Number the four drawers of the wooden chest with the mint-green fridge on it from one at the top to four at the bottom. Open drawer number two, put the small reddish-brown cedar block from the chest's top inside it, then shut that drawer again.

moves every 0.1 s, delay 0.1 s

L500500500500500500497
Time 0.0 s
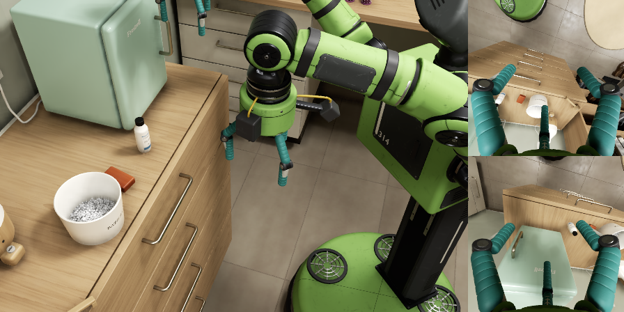C546 R472643489500600500543500410102e525619520 L508648391500600500543500410102e574612380

R498505498500500501497 L499506500
R495513494500499502492e494508505 L497516501501500500493e499504489
R489525488501499506500e489516510 L493532502504500501500e498510475
R483536482503500511495e485524515 L488547504508499503492e498515464
R478543477503501516500e486525516 L484559506513498506500e500518458
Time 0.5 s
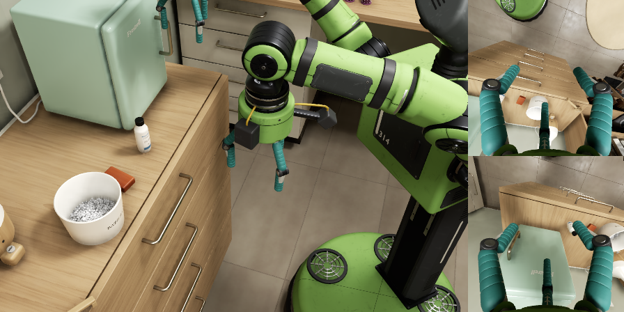C546 R471647487497600500544502410092e524621521 L507654391499600502543502410090e574613378

R476545473503501520494 L483565509517496508493e502520456
R476545470503501522500 L483567511520495510500e503523456
R476545467503502523494e488517505 L483568512522494510493e501527458
R475545464502504524500 L482568513522493510500e499531461
R473545461501506523494 L481569513522492509492e496535464
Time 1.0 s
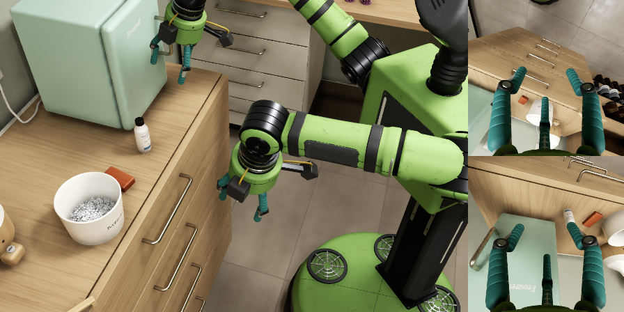C546 R461665476470595507539519410078e519629526 L500679395488596525547528416072e574622361

R472544458500508522500 L481569514521491509500e494538468
R473543455500510521493 L481568514519490509493
R474540452500512520500e477505454 L481568514518488510500
R474537449500515518497 L480568515517487510493
R474533448500517516500 L479568515515485510500
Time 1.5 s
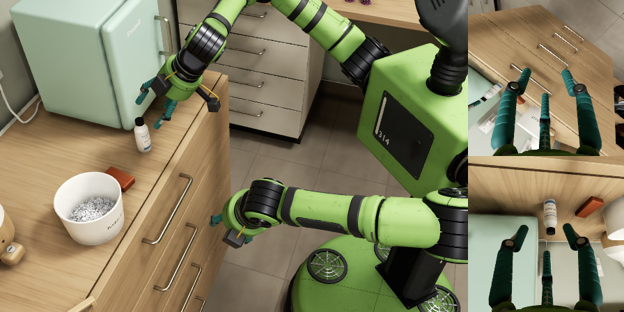C546 R450682459444582514519529406063e512632516 L493707401472584547551555434055e571636349

R475529446500518515500 L479568516514485510493
R476525447500518513500 L479567516512483511500
R478520448500517511500 L478566517511482512500
R480515456500513508500 L477566519509481512500
R484511466500508505500 L476565520508481513500e470543526
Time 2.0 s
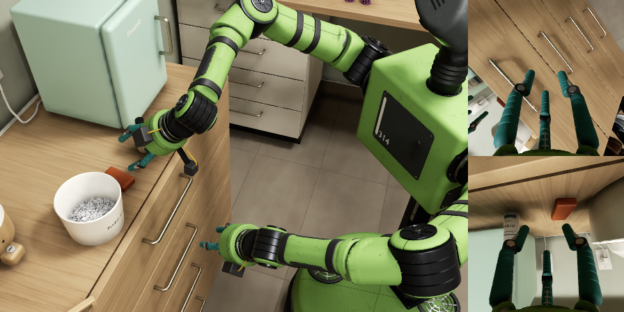C546 R440693438436571529491530405063e505637487 L484733407450569552554572457044e564654346

R489507479 L475564521507481513500
R494503490500502501500 L473563521507481514500e476566530
L471562522505481514500e484578530
R499500499 L468560523504483513500e492586534
L466553522502486510500e496580539
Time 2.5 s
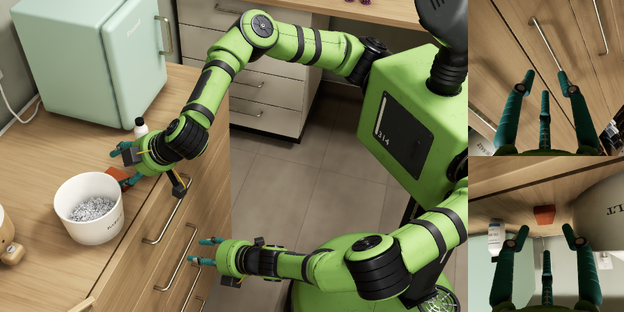C546 R437695431435569532485530406063e505642474 L474758416427552543548585479044e553676357

L465544520e499565543
L468532517500494503500e499548542
L472522513
L481514508
L489508504
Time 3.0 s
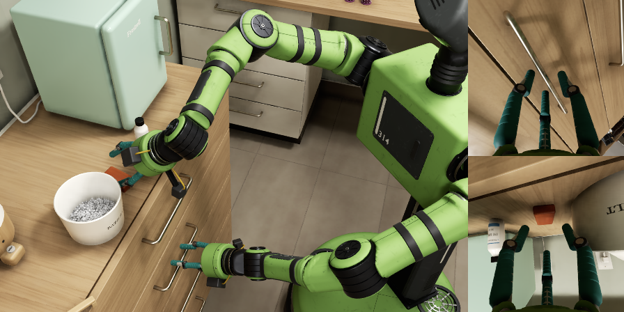C546 R437695431435569532485530406063e505642473 L461773424419546536544589485044e553701372

L495504502499500500500
L498501500499500500460
L499500500499500500460
L500500500500500500461
hold
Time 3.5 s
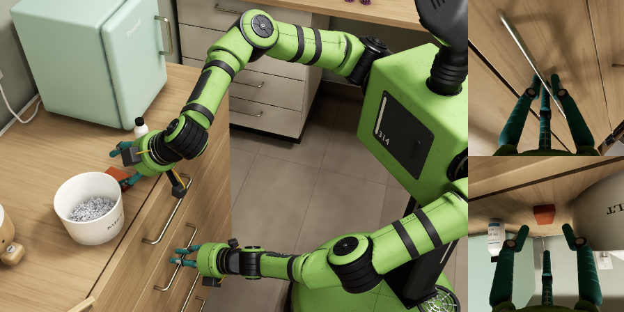C546 R437695431435569532485530406063e505642474 L459774425419546535544589485016e553704376

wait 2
L501502498
L507502496
L516502493
L532502487
L548502482
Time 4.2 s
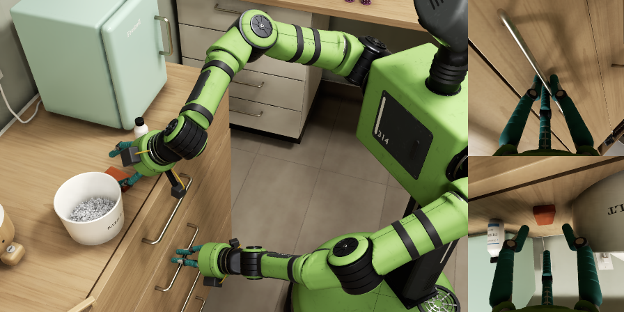C546 R436696431435569532485530406063e505642473 L460774424418546535544589485016e553704375

L562502477
L570502474
L573502473
L574502473
L574502473e540501452
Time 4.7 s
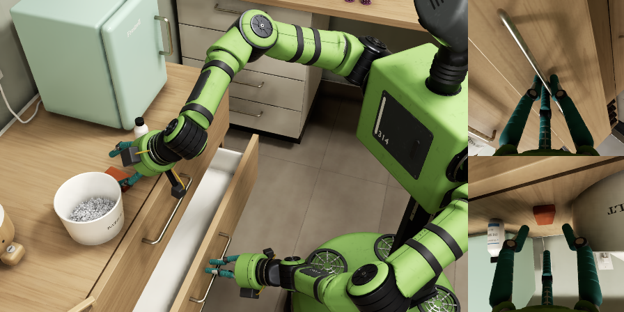C546 R436695431435569532485530406063e505642473 L484774416418545535543589485016e559698358

L570502474e543504456
L559502478
L545502483
L528502489
hold
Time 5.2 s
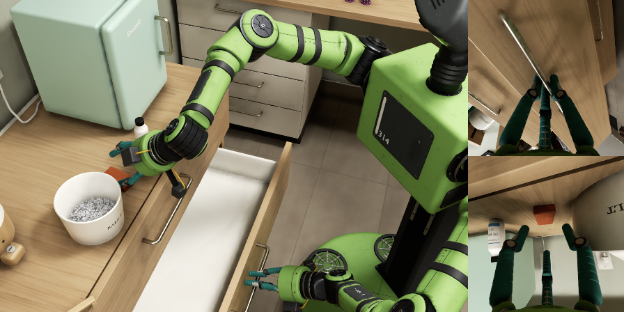C546 R437695431435569532485530406063e505642473 L507774408418546535543589485016e573699342

hold
L505502497
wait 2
R497506503501501502500
R492512506502502504500e496511499
R487518509503502504500e493518501
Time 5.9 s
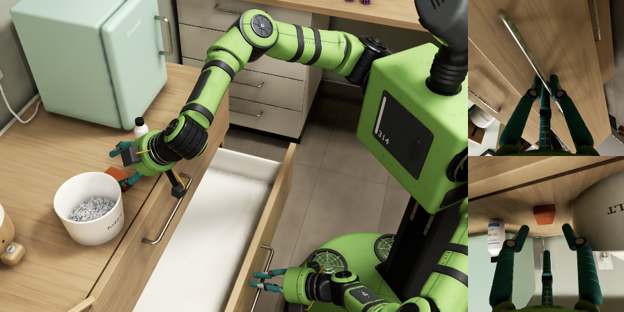C546 R436695431435569532485530406063e505642473 L509774407418546535543589485016e575699340

R484520510e492521502
R484519509e493518502
R487516507
R491510504500500501500
hold
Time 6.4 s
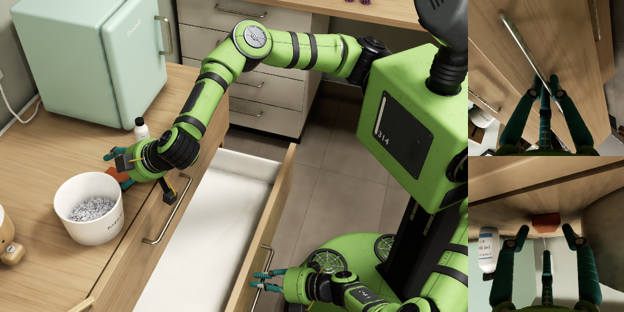C546 R431703435434566535482532407063e502649474 L509774407418546535543589485016e575699340

hold
R500501500500500500460
R501500500500500500460
R501500500500500500460
R501500500500500500460
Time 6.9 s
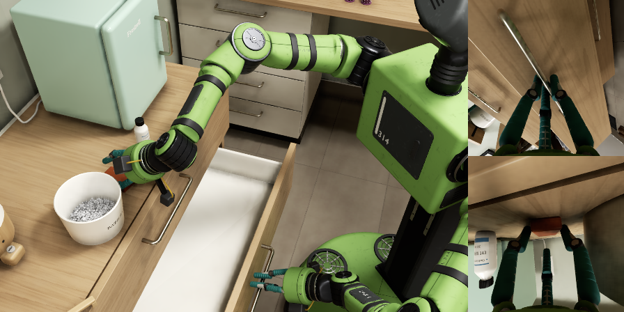C546 R430704436433565535482532407048e502650474 L509774407418546535543589485016e575699340

R500500500500500500490
R500500499500500500490
R500500499500500500490
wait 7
R501500498
hold
hold
hold
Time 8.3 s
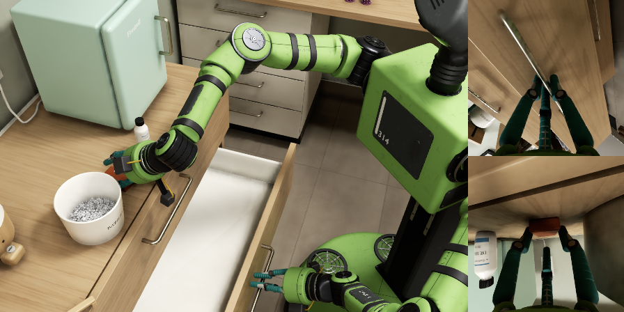C546 R430704435433565535482532407047e502650474 L509774407418546535543589485016e575699340

R502494499
R506489498
R514484498
R522484498500501500500
R526486499500502500500
R525489499500503500500
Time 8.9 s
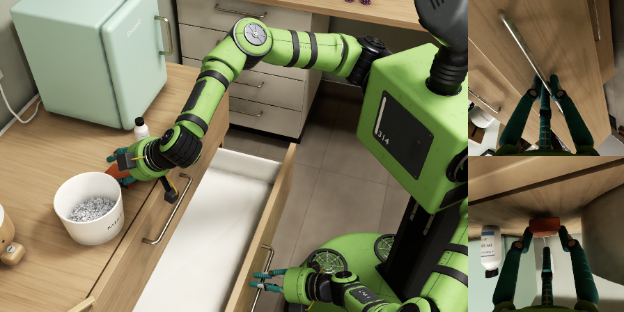C546 R433701435433565535482531407047e502647475 L509774407418546535543589485016e575699340

R517493499
R510497499501502500500
R504499499
hold
hold
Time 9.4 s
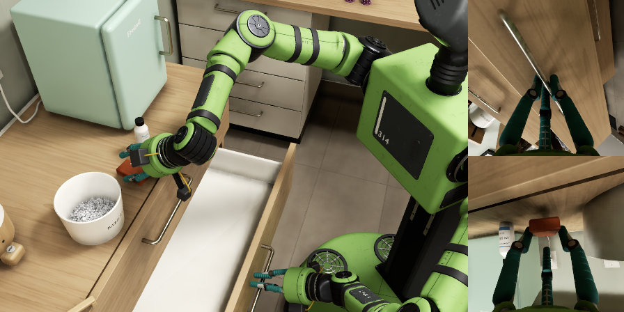C546 R440698434434565537479532407047e503644476 L509774407418546535543589485016e575699340

R511498501500503500500
R523496501500506500500
R542494503500511500500
R557496506500516500500
R566502512500520500500
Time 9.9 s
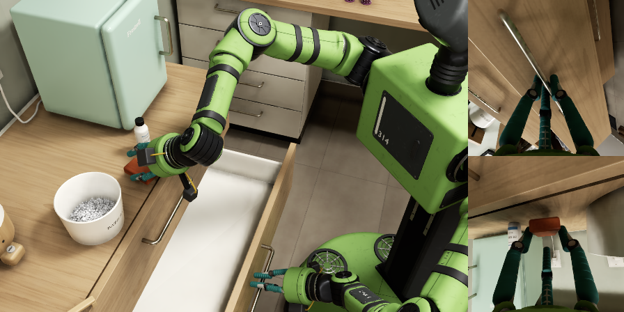C546 R445697435436565541474532409047e504642475 L509774407418546535543589485016e575699340

R569511517500522500500
R566524523501523500500e501500496
R560535527501524500500e501502493
R550546531501524499500e498508493
R541554532500524499500
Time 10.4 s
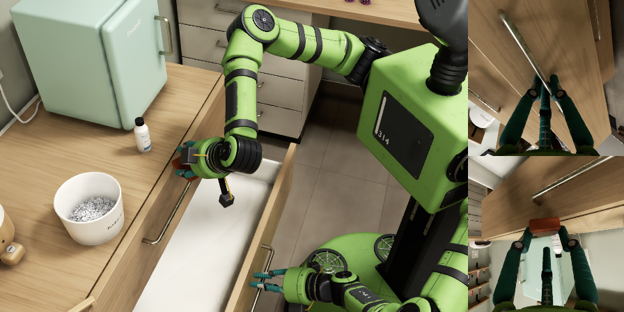C546 R471702441450565556450531419047e505640474 L509774407418546535543589485016e575699340

R531561533500523499500
R524565532500523499500
R517568531500523500500
R512569529500523500500
R508570526500522500500
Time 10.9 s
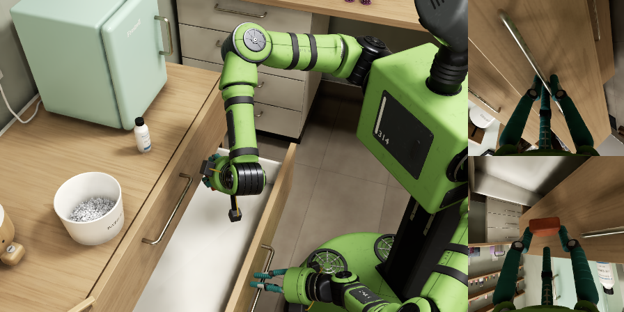C546 R484726454471565570427532439047e501651473 L509774407418546535543589485016e575699340

R505570525500522500500
R502571522500521500500
R500572521500520500500
R499573517499516501500e502561501
R498573515499511501500e506565502
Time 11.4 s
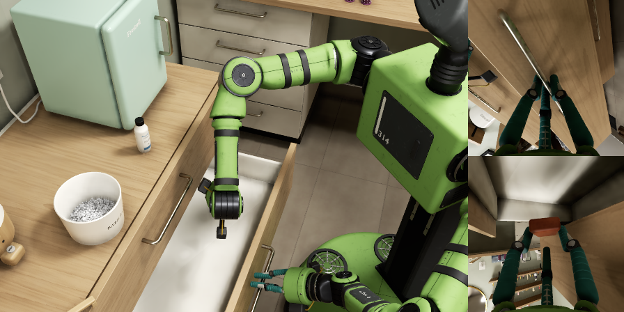C546 R485754464493565576412533464047e499672473 L509774407418546535543589485016e575699340

R498573512499506501500e512565500
R497572510e518564496
R498564506e521557491
R499554503e523548489
R499541501
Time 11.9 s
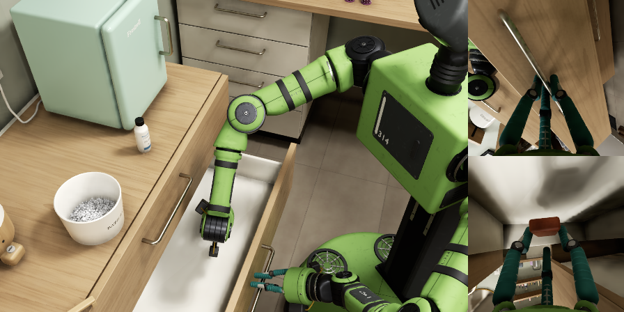C546 R484783469502565576409532474047e504698472 L509774407418546535543589485016e575699340

R500530500
R500518499
R500509499
hold
hold
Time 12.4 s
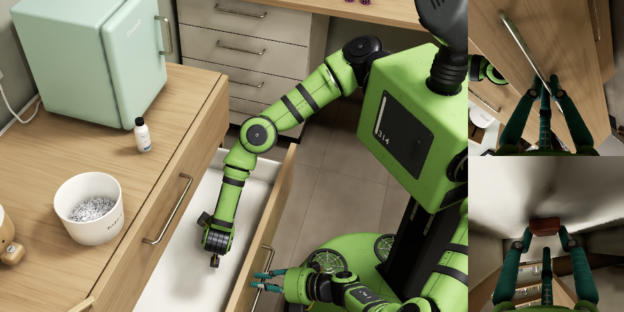C546 R484795470501565576409532473047e510708468 L509774407418546535543589485016e575699340

hold
hold
hold
R500500500500500500516
hold
hold
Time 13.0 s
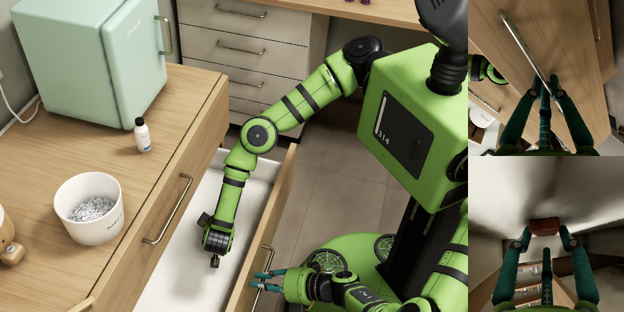C546 R484795470500565576409532473057e510709468 L509774407418546535543589485016e575699340

hold
R501499500
R501491500
R501480500
R500464500
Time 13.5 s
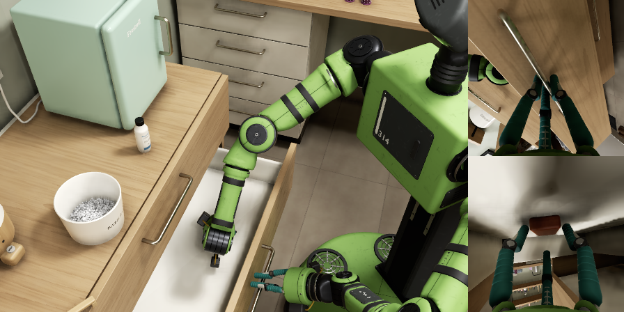C546 R484794470500566576409532473063e510708469 L509774407418546535543589485016e575699340

R502451501
R503441503
R505435504
R508433505
R510433506
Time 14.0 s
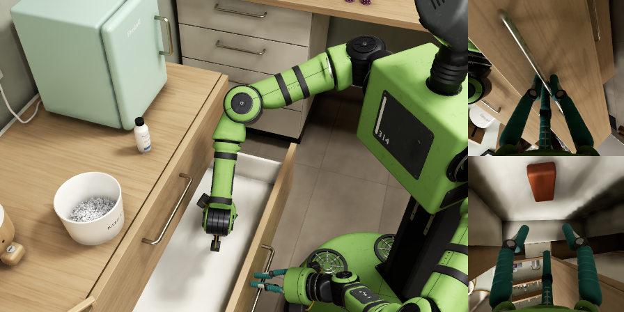C546 R485774470500566575409531473063e501693477 L509774407418546535543589485016e575699340

R512435508
R513440509
R512452509
R510465507
R506480504
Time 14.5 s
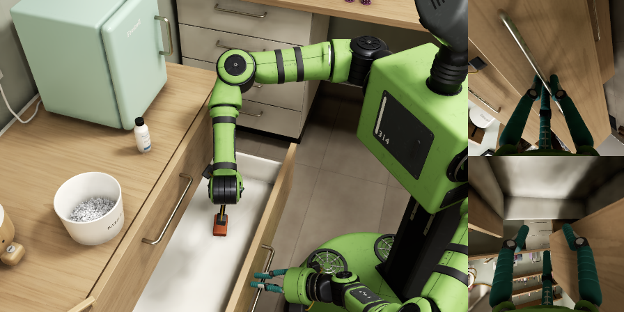C546 R490750473500566575409531472063e496676488 L509774407418546535543589485016e575699340

R503490502
hold
R501499500
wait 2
L492502501
L481502505
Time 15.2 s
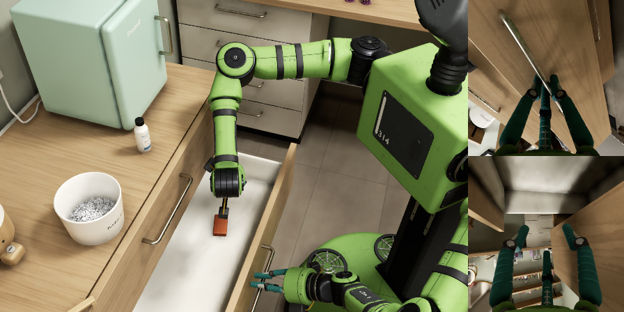C546 R491746474501566575409531473063e496673491 L509774407418546535543589485016e575699340

L462502512
L445502518
L435502521
L432502522
L431502522
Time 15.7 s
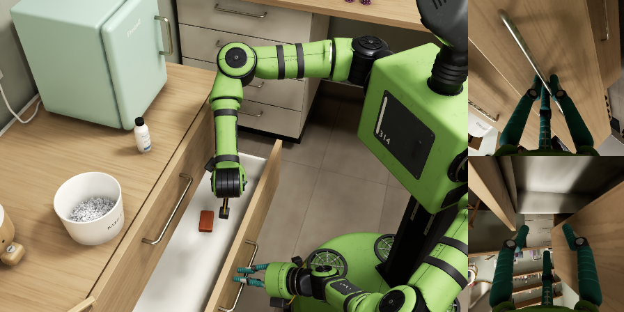C546 R492746474500566575409531473063e496673490 L496774412419546535544589485016e567699347

L431502522
L433502522
L439502520
L450502516
L462502511
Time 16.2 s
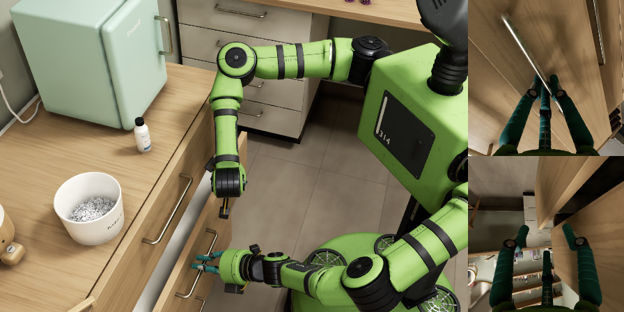C546 R492746474500566575409531473063e496673491 L470774421419546536544588485016e556702365

L472502508
L478502506
L485502504
hold
L495502500
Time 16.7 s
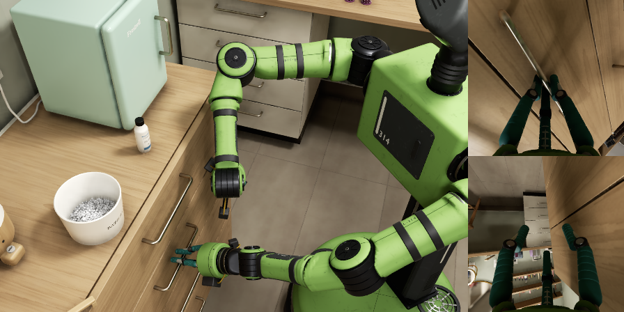C546 R491746474500566575409531473063e496673491 L459774425419547536544588485016e553706376

hold
hold
hold
L495502500499500501529
hold
hold
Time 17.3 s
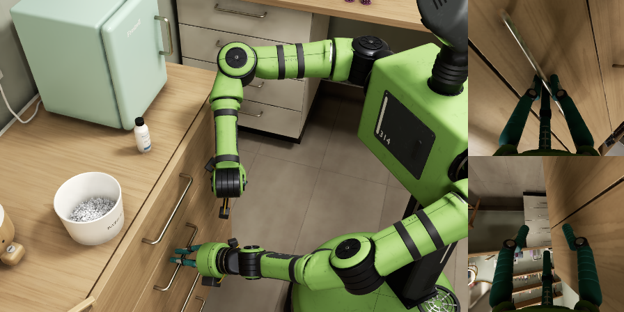C546 R492746474500566575409531473063e496673491 L458774424419546535544589485023e553706376

L499500500500500500500
hold
L500499499500500500485
hold
L500500500
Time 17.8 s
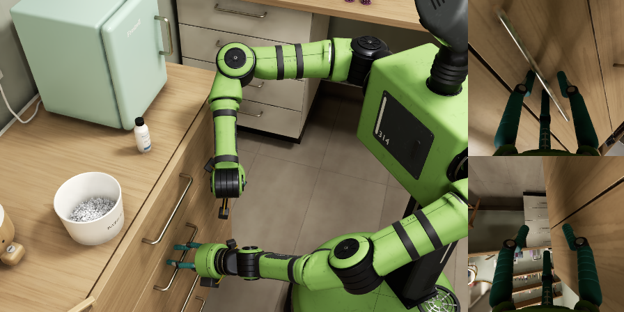C546 R491746474501566575409532473063e496673491 L458774424419546535544589485035e553706377

hold
L505498499
L511494495
L524488490
L536484484
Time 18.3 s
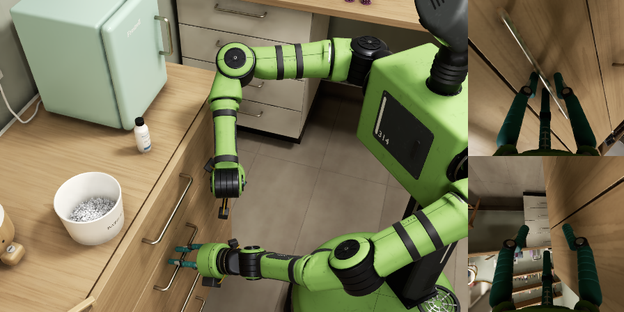C546 R491747474501566575409532473063e496673490 L460773424419546535544589484030e553705375

L545484482
L549486480500500500540
L544490483500500500540
L535494487500500500540
L522497492500500500540
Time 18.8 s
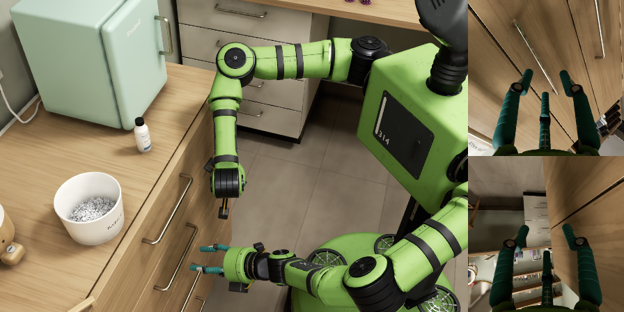C546 R491747474501566576409532473063e496673491 L477768417419546535544589484064e556694359

hold
hold
hold
hold
hold
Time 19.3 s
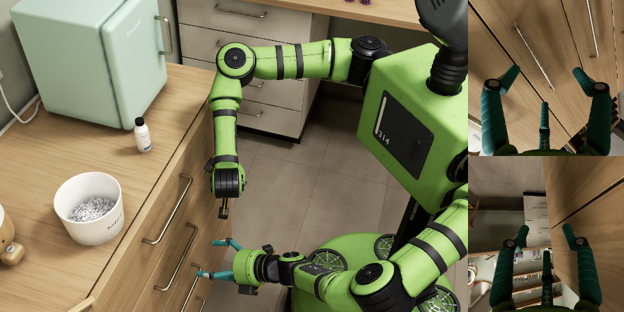C546 R491747474501566575409532473063e496673490 L481767415419546535544589484091e558693355

hold
hold
hold
hold
hold
